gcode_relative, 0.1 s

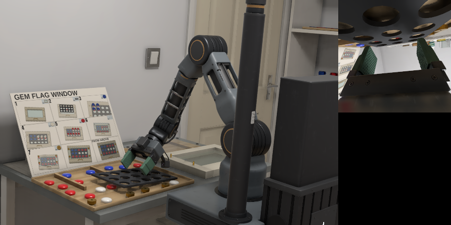R 425 118 56, -7 76 -65, -100 -10 0, 82. Base. Camera -876 1196 561, 72 -67 -18, -67 -74 7

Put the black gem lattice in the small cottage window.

G91 G1 X-0.3 Y-0.4 Z-5.4
